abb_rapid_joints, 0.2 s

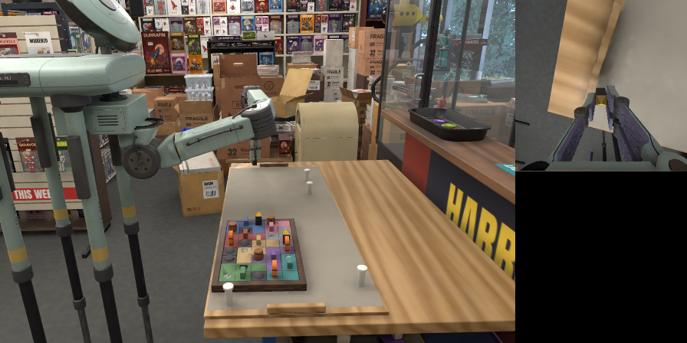R joints -1 104 -86 96 -75 93 80, 554 404 69, 0 0 -100, 32 -95 0, 17. Torso joints 620. Base. Camera 564 -1132 550, 0 94 -34, 100 -1 -2
MoveAbsJ [-1.5,104.3,-85.6,96.2,-75.4,92.8,79.9], vmax, fine, tool0;
g_MoveTo 17.0;
Set_torso [619.5];
Set_base [0.0,0.0,0.0];

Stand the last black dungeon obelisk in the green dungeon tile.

MoveAbsJ [4.3,106.3,-81.4,100.8,-72.4,95.1,76.1], vmax, fine, tool0;
g_MoveTo 8.1;
